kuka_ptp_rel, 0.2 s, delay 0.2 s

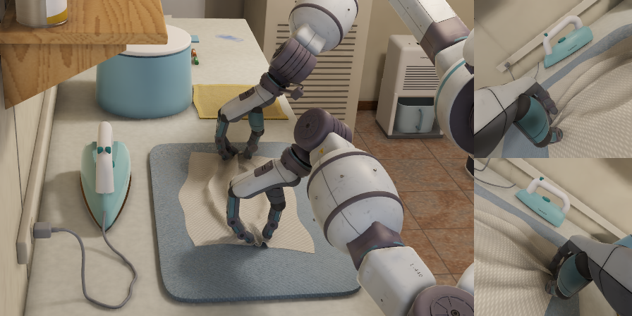R joints 8 126 23 131 69 -49 80, 649 -284 33, -1 0 -100, 100 -8 -1, 21, tips 21 36 154, 30 88 154, 6 66 154. L joints 114 41 -68 126 54 -96 71, 675 55 32, 0 0 -100, -100 8 0, 24, tips 22 -25 153, 30 -78 154, 6 -62 155. Torso joints 290. Camera 938 1306 851, -16 -87 -46, -99 15 6

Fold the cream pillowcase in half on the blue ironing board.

R: PTP_REL {A1 0.17, A2 -0.11, A3 -0.04, A4 0.15, A5 -0.04, A6 -0.10, A7 0.03}
R: GRIP(7.2)
R: SET_thumb({thumb_x 0.9, thumb_y 8.9, thumb_z -1.8})
R: SET_index({index_x 0.0, index_y -4.9, index_z -0.6})
R: SET_middle({middle_x 0.0, middle_y 0.9, middle_z -0.6})
L: PTP_REL {A1 0.09, A2 0.00, A3 0.08, A4 0.14, A5 0.09, A6 -0.15, A7 0.08}
L: GRIP(0.0)
L: SET_thumb({thumb_x 0.2, thumb_y -3.5, thumb_z -0.9})
L: SET_index({index_x 0.0, index_y 2.9, index_z -0.8})
L: SET_middle({middle_x 0.0, middle_y 1.9, middle_z -0.4})
